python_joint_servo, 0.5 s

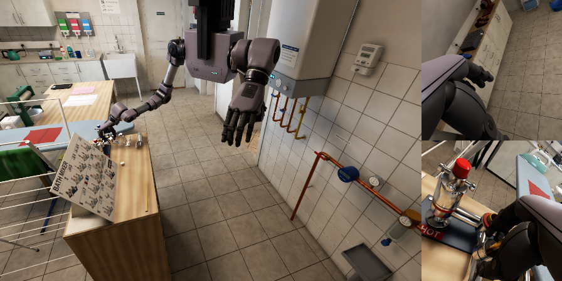R joints 2 22 87 -8 -66 56, 465 -495 91, 0 0 -100, 64 -77 0, 38, tips 15 21 125, 23 74 126, 5 73 125, -11 40 66, -27 38 59. L joints 57 26 95 27 -115 3, 593 425 530, 0 0 -100, -100 0 0, 96, tips 15 12 123, 26 -105 124, 5 -106 125, -16 -106 122, -40 -102 103. Torso joints 765. Base. Camera 1061 607 831, -72 -41 -57, -51 86 3
right.servo_j([0.028, 0.388, 1.521, -0.131, -1.149, 0.974])
right.gripper.move(0.038)
right.move_thumb(0.015, 0.021, 0.125)
right.move_index(0.023, 0.074, 0.126)
right.move_middle(0.005, 0.073, 0.125)
right.move_ring(-0.011, 0.040, 0.066)
right.move_little(-0.027, 0.038, 0.059)
left.servo_j([0.994, 0.461, 1.661, 0.478, -1.999, 0.044])
left.gripper.move(0.096)
left.move_thumb(0.015, 0.012, 0.123)
left.move_index(0.026, -0.105, 0.124)
left.move_middle(0.005, -0.106, 0.125)
left.move_ring(-0.016, -0.106, 0.122)
left.move_little(-0.040, -0.102, 0.103)
torso.move(0.765)
base.move(0.000, 0.000, 0.000)

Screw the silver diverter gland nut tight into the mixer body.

right.gripper.move(0.010)
right.move_thumb(0.015, 0.030, 0.125)
right.move_index(0.021, 0.061, 0.126)
right.move_middle(0.005, 0.064, 0.125)
right.move_ring(-0.012, 0.040, 0.065)
